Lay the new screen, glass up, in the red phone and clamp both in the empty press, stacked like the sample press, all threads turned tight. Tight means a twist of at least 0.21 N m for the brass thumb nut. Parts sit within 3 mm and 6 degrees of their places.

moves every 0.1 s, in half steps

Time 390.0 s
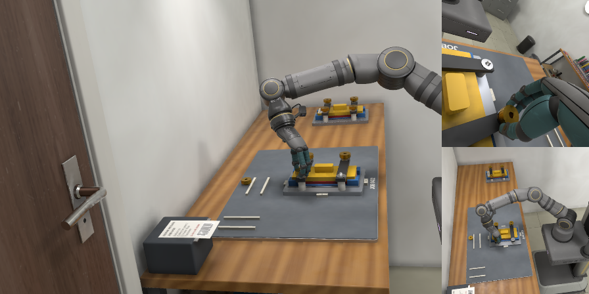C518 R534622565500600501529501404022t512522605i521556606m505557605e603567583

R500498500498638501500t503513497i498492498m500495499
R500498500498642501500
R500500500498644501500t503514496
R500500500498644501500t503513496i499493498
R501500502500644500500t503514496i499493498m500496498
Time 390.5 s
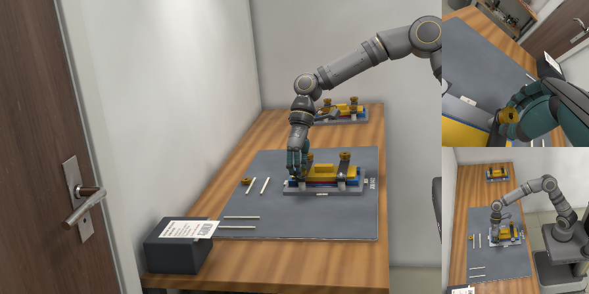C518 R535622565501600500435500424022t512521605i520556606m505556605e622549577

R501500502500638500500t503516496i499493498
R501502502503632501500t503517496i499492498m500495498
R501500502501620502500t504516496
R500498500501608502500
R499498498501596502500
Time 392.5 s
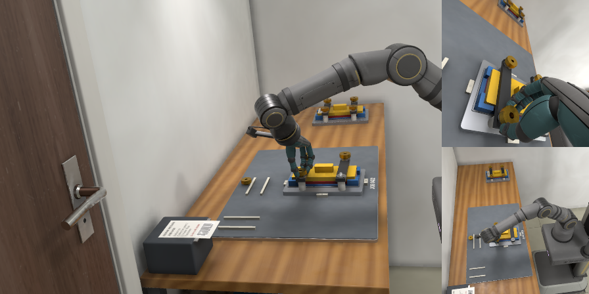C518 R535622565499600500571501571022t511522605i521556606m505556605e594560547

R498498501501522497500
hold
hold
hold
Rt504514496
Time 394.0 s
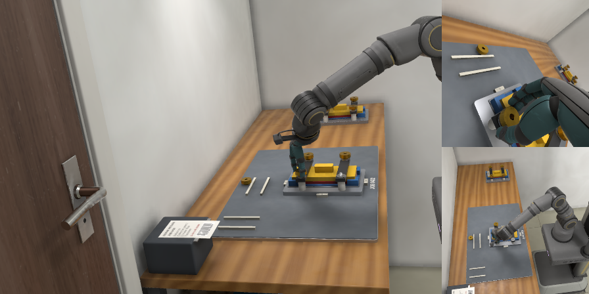C518 R534622565500600499481501598036t513515605i521563606m505564605e612546547

R502500499500358500500m500499500
R502500499500362500500
R502500499500368500500t500501500
R500498500501380502500
R499498503501396502500
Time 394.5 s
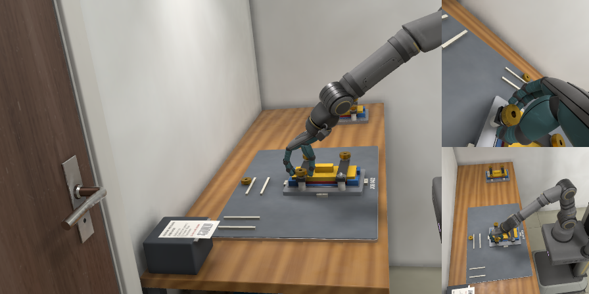C518 R535623564502600499412502548035t513516605i521564605m505563605e627540549

R497496503500408504500
R498498505501412502500
R495496504501410502500e496504541
R495496504501408502500
R496496502499400503500
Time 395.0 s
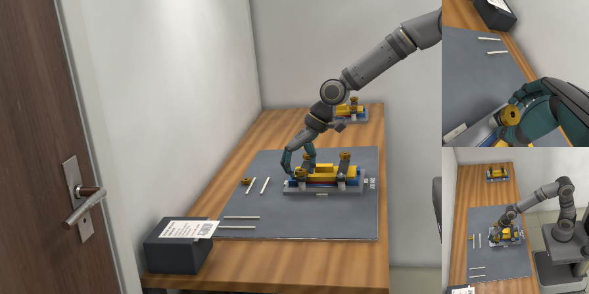C518 R535623565502600501400502497035t513516605i521564605m505563605e628540554

R496496500497386503500
R497496499497372503500
R498498501497362503500
R499498503498358501500
R499500503498356501500
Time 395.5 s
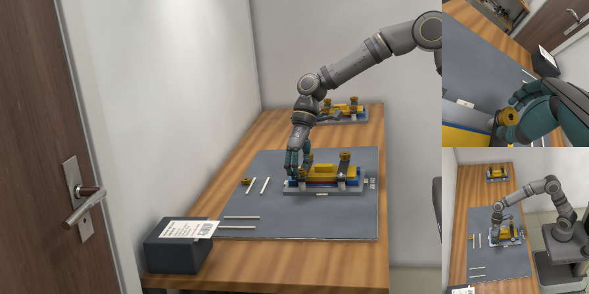C518 R534622565500600500442500419035t513516605i521564605m505563605e620547570

R500500504500356500500
R502502504500358500500
R503502503500364500500
R503502503499378498500
R501500502499402498500
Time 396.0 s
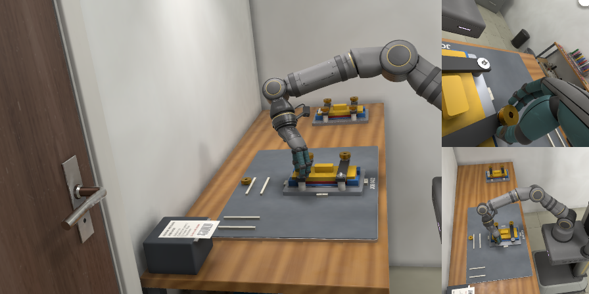C518 R534622565499600500528500404035t513516605i521564605m505563605e603563579

R500500500499436498500
hold
hold
hold
hold
Rt500502500i499499500m500498500
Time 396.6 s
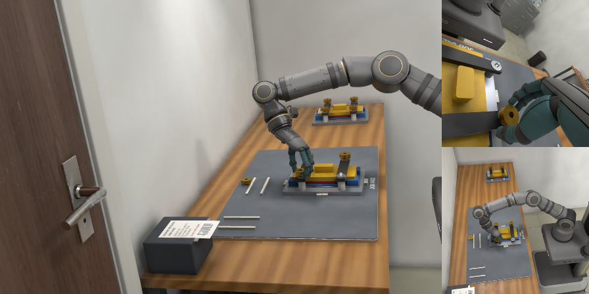C518 R534623565500600500548500412035t513516605i521564605m505563605e596569577

R503498501t500506500i499495500m500495500
Rm500495500
R503498501500502500500t500506500i500496500m500495500
Rt500501500i500496500m500495500
R500498500500504500500i500496500m500500499
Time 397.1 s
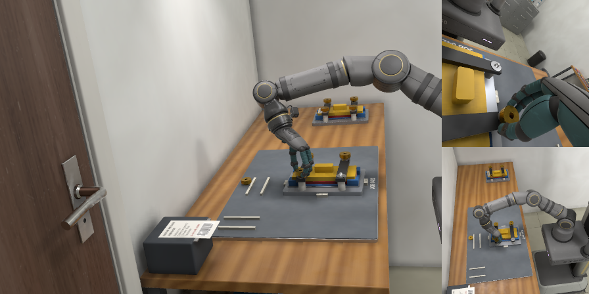C518 R535622565500600500547500412025t513520605i520558605m505557606e597569577

R500498500500514500500i500496500m500500499
R501498502500532500500t500505499i501500500m500498499
R501498502500566500500t501510498i500498499m500495499
R501500502500600500500t501510498
R500498500500626500500t502511498i499496499m500495499
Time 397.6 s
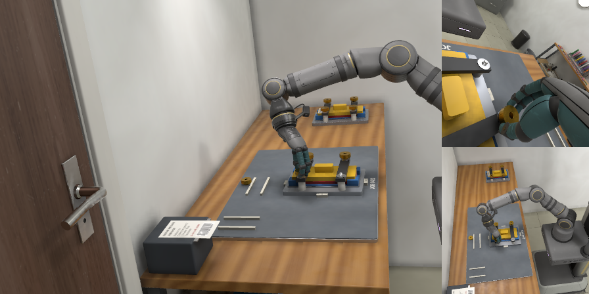C518 R535622565500600500522500402023t512521605i520557605m506557605e602564579

R502498499500638500500t502511497m500494498
R502498499500642500500t502512497i499495499
R501500502500644500500i499496499
R501500502500644500500t502514496i499496499
R501500502500644500500t503515496i499495499m499494498
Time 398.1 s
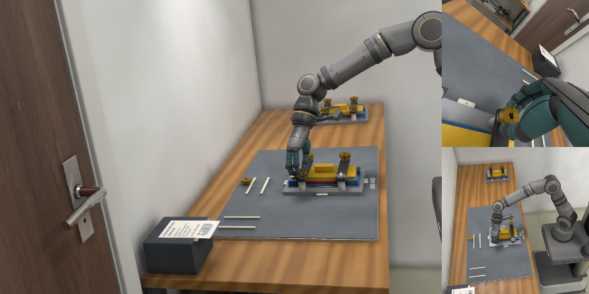C518 R535622565501600500428501431022t512521605i520556605m506556605e620547571

R501500502501638502500t503515496m499493498
R501500502501632502500
R501500502501620502500
R500498500501606502500
R499498498501592502500e510492448
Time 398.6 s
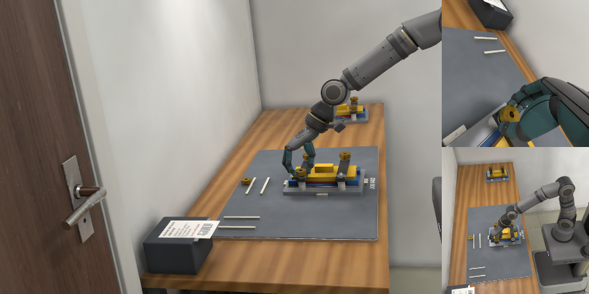C518 R535623565501600500400501507021t513523604i520557605m505557605e629540554

R499498498501586502500t502513497i499492498
R499500498501588502500
R498500501501592502500
R498498501503600501500
R498498501504614500500
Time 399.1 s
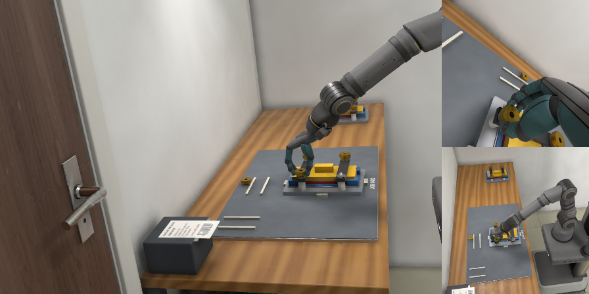C518 R535623565500600498422501563021t513523605i521557605m505557605e628539548

R498498501504628498500
R498498501504638498500e410534473
R498498501504642498500
R498500501504644498500
R498500501504644498500
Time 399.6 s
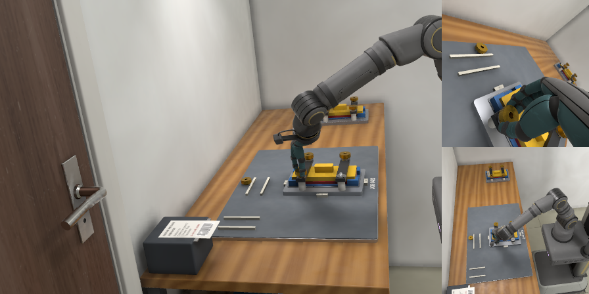C518 R535623565500600499502501600021t513522605i521556605m505556605e612546544

R500500500502644499500
R500500500502638499500
R500500500502624499500
R500500500502598499500
R501500502499562498500
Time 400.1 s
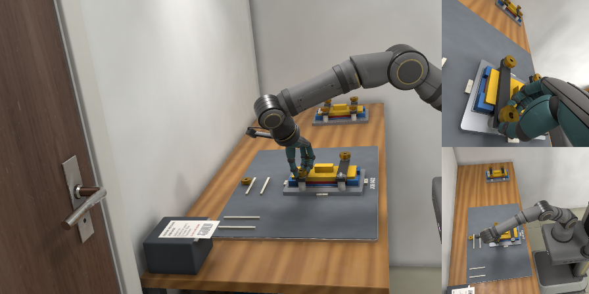C518 R535623565500600501576500566021t513522605i520556605m505556605e595559543

R501500502500532500500
hold
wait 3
Rt500509498i499496499m500496498
R501500502500496500500t500501500i500499500m500499500
R501500502500482500500t500499500i500501500m500501500
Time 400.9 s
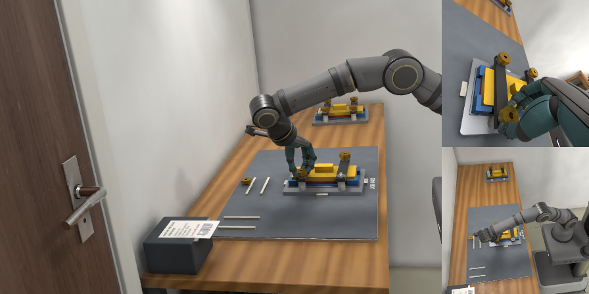C518 R535623565500600500581500559023t513521605i520556605m505556605e592562544

R500498500500462500500t500499500i500502500m500502500
R500500500500428500500t500499500i500502500m500502500
R501500502500396500500t500498500i500503500m500503500
R501498502500374500500t500494499i500506500m500506500
R501498502499362498500t500495499i500504500m500505500
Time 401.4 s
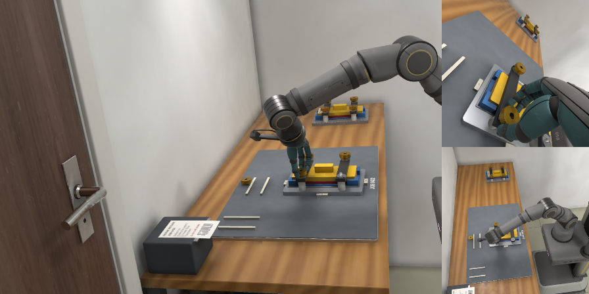C518 R535623565500600500546500589030t513518605i521560605m505560605e601554542

R500498500500358500500t500497500
R500498500500358500500m501501500
R501498497500358500500t500501500
R502500499500358500500
R502500499500364500500i499500500
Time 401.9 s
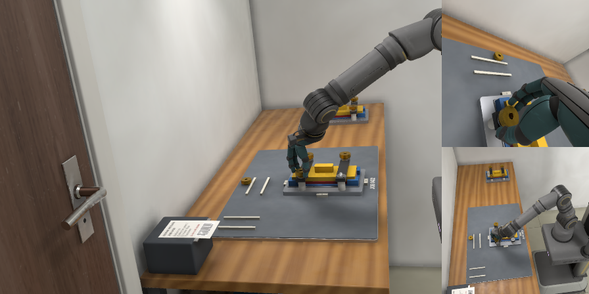C518 R535623565501600500455501589035t513515605i521563605m506563605e620542545

R502500499500370500500
R500498500501384502500
R498498501501396502500
R497496503501408502500
R498498505501412502500e505502533
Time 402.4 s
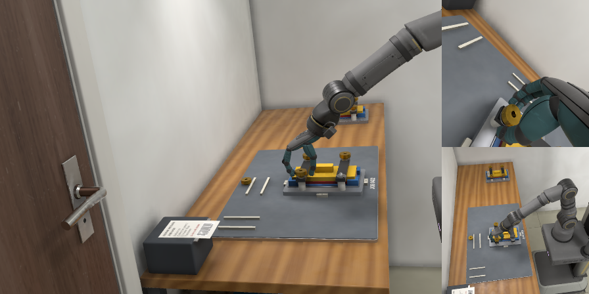C518 R535623564501600500405502532035t513516604i520563605m506563605e629539549

R498498505501410502500
R497498503499406503500
R496496502499396503500
R496496500497382503500
R496496500497370503500
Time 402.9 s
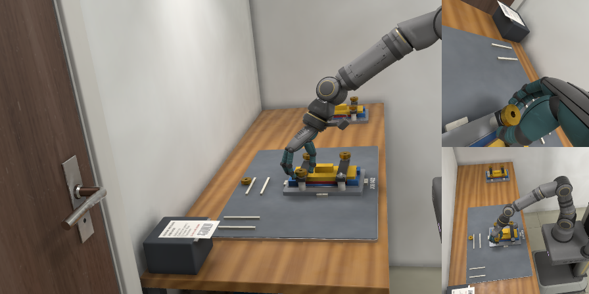C518 R535623565502600501402502478035t513516604i520563605m506563605e626541557

R498496501497360503500
R499498503498358501500
R502500504498356501500
R502500504500356500500
R502502504500358500500
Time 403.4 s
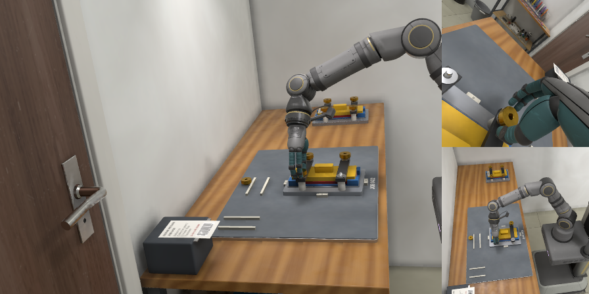C518 R535622565500600500468500405035t513516604i520563605m506563605e613552573

R501500502500364500500
R501500502499378498500
R501500502499402498500
R501500502499436498500
hold
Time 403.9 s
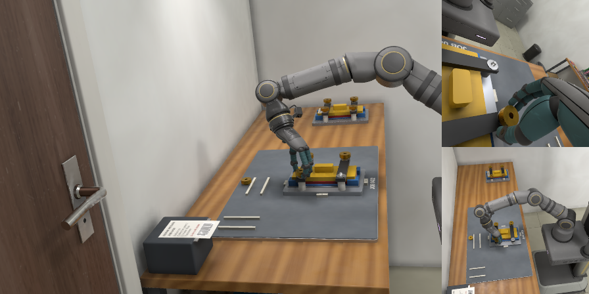C518 R535623565500600500543500410035t513516604i520563605m506563605e597567575

hold
hold
hold
Rt500502500i500498500m500498500
Rt500505500i500495500m500495500
Rm500495500
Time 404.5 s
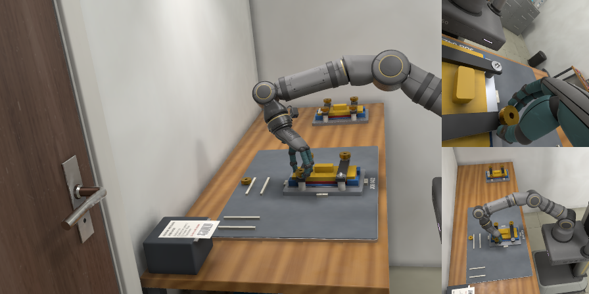C518 R535623565500600500548500412031t513517605i520561605m506562605e596568575

R500498500500502500500t500505500i500495500m500495500
Rt500504500i500495500m500495500
R500500500500504500500t500499500i500499500m500495500
R501500502500514500500t500503499i500498499m500498499
R501500502500532500500t500512497i499495498m499496498
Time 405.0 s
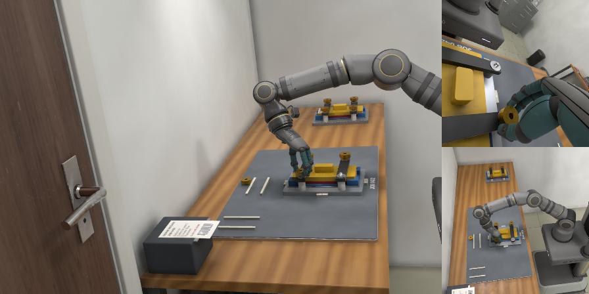C518 R535623565500600500544500410024t513520604i520557605m506557606e596567575

R501498502500568500500t501519495i499491498m499493497
R500498500500604500500t502515496i499493498m499493497
R500498500500632500500
R500498500500644500500i499493498
R500498500500650500500t502515496
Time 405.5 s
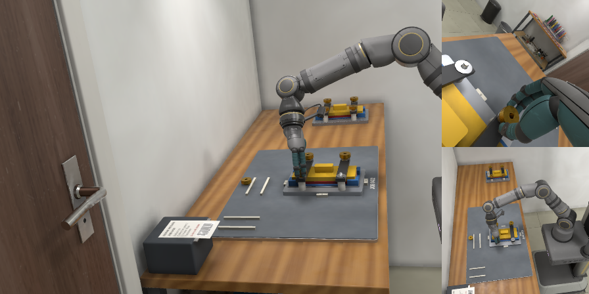C518 R535623565500600500474500403022t513521604i520556605m505556605e609555575

R501498502500650500500
R501498502500652500500t502518495i499492498m500493498
R501498502501648502500t502520494i499491498m500492497
R501498502501636502500
R501500502501620502500
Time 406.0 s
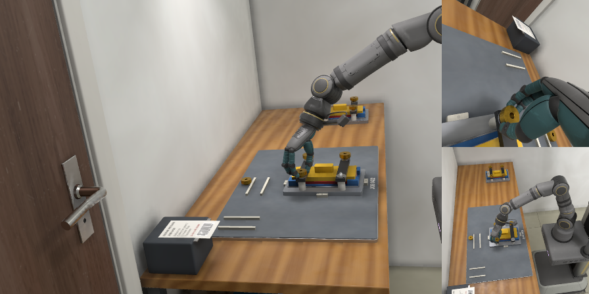C518 R535623565501600500409501459021t512522604i520556605m505556605e625542560

R501500502501608502500i498490497m500491497
R500498500501598502500
R500498500501590502500e511492454
R500498500501584502500
R500498500500588500500
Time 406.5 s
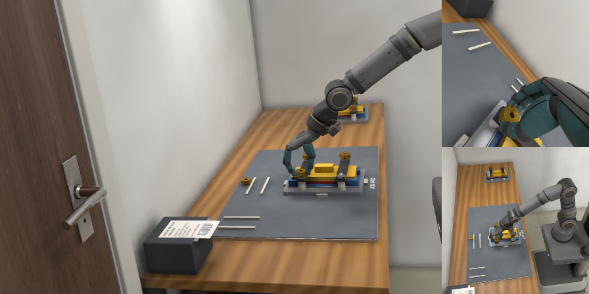C518 R535623565501600499405501530021t513523604i520557605m505557605e629539550

R498498501502598499500
R498498501504610500500
R497498503504624500500
R499500503504638500500
R499500503504646500500
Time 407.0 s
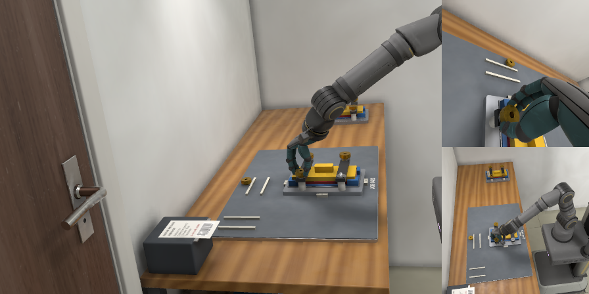C518 R535623565500600498452502588021t513523604i520557605m505557605e622541545

R499500503504650498500
R501500502504650498500
R501500502502648499500
R502500499502638499500
R502500499502624499500t506519494
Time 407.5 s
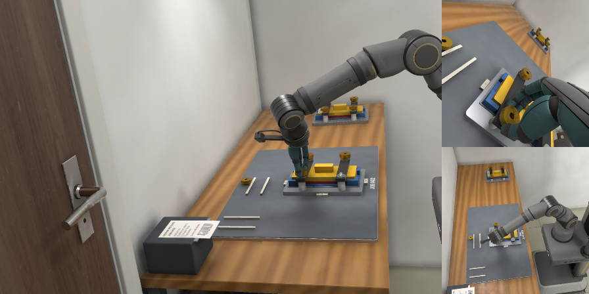C518 R535623565499600500546500589021t509522604i520556605m505557605e602552541

R502500499501602497500
R502500499499582498500t509519494
R502498499499556498500
hold
hold
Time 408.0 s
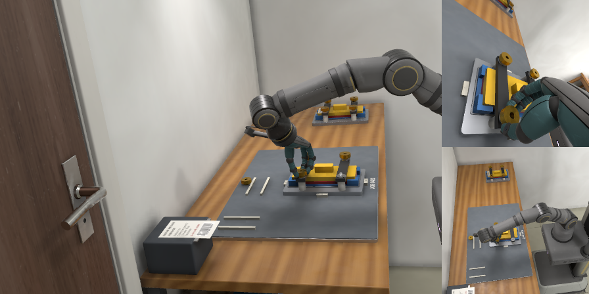C518 R535623565500600500580500560021t510522604i521555605m505557605e592562543

hold
Rt509519494m500490496
hold
Rt508516496i498492498m500492497
Rt503506499i499497499m499497499
Rt499500500i500501500m499500500
Rt500499500m500501500
R501500502500496500500t500499500i500502500m500502500
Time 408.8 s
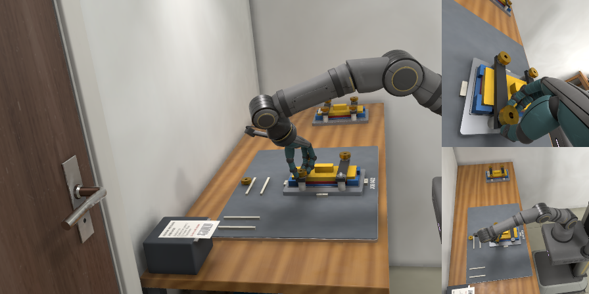C518 R535623565501600500581499559024t509521604i521557605m505557606e592563543

R501500502500484500500t501498500i500502500m500503500
R501500502500466500500t501495500i500505500m500505500
R501500502500444500500t502494500i499505500
R501498502498424501500t502496500
R501498502500412500500t502499500
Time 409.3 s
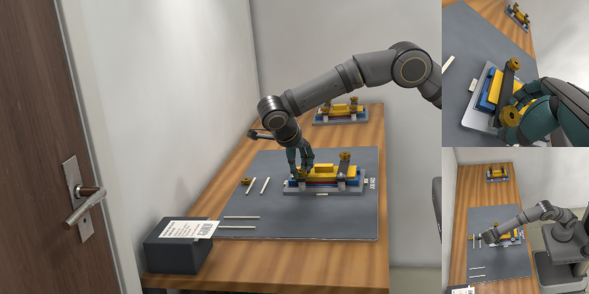C518 R535623565500600500565500576035t511515604i520563605m505563606e596558541

R500498500500406500500
R500498500500404500500
R500498500500408500500
R502498499500430500500
hold
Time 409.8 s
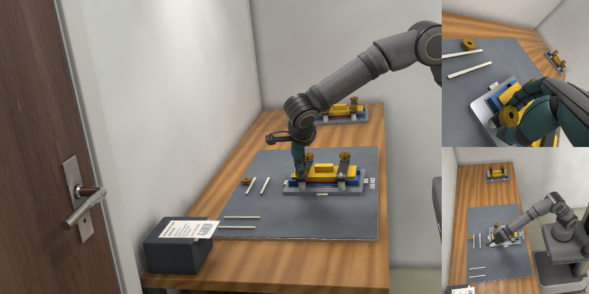C518 R535623565500600500510500600035t512515604i520563605m505563606e608548541

R500500500
hold
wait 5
R500500504
hold
hold
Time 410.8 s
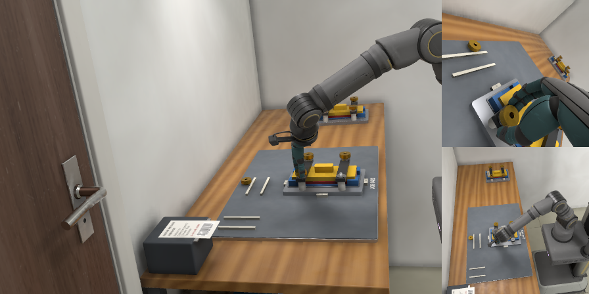C518 R535623565500600500502500600035t512515604i520563605m505563606e610547542

hold
hold
Rt500505500i500495500m500494500
hold
R500498500t500505500i500495500m500494500
Rt500499500i500495500m500494500
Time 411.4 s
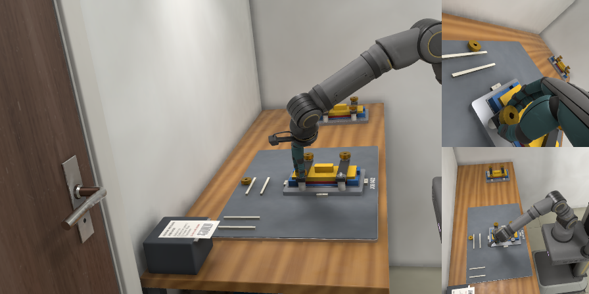C518 R535623565500600500502500600026t512519604i520558605m505557606e610547542

Ri500495500m500494500
Ri500495500m500499499
R500500500t501510498i499496499m500494497
Rt502522494i498491497m499489495
Rt503531489i498486495m499484493
Ri498486495
Rt504529489i498485495m499484493
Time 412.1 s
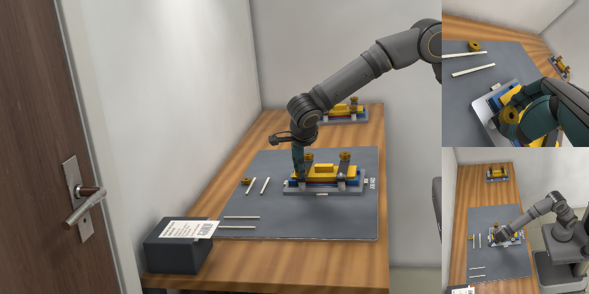C518 R535623565500600500502500600021t511521604i520555605m505555605e610547542

hold
R500500500
hold
hold
R500500500500504500500
R500500500500512500500
